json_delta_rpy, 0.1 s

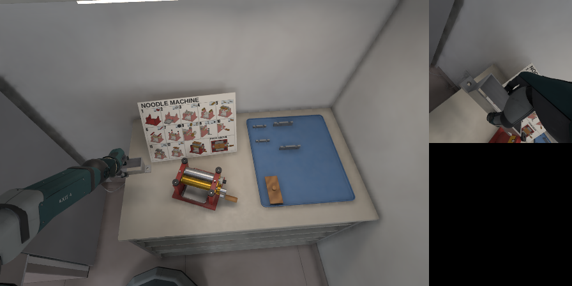R 364 -425 206, -11 -11 -99, 73 -69 0, 25, tips 16 19 124, 15 73 125, 6 45 63. Base. Camera -139 -327 1012, 33 -42 -85, -78 -62 0

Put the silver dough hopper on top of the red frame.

{"arm": {"grip": 0.11}, "base": {"forward": 0.0, "left": 0.0, "turn_left": -2.9}}
